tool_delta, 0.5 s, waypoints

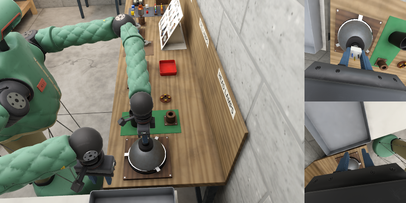R -196 710 341, 0 100 0, -100 0 8, 38. L -66 813 580, 0 100 0, -3 0 100, 29. Base. Camera 1782, -3 72 70, 100 4 0

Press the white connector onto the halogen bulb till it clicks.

R500500500499500499500 L500500510500500500488 B500500500
